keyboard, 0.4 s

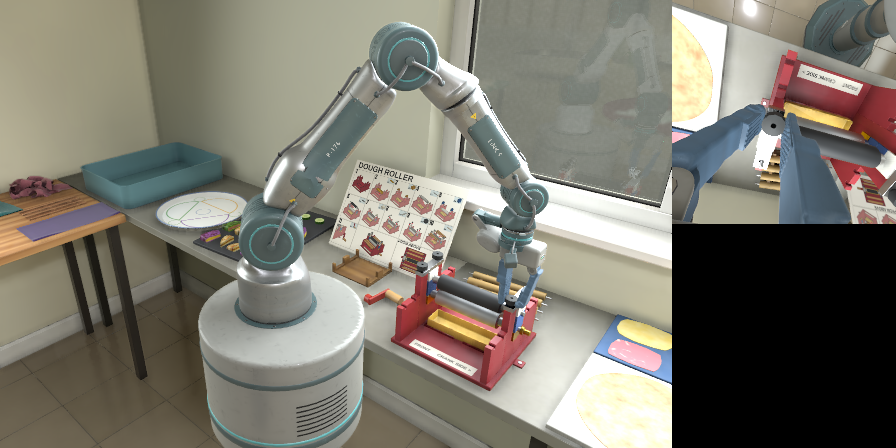R 377 649 980, 0 100 0, -76 0 65, 25. Base. Camera 838, 0 43 90, 100 0 0

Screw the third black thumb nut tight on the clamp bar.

> d10 r1 w4 e48 x10
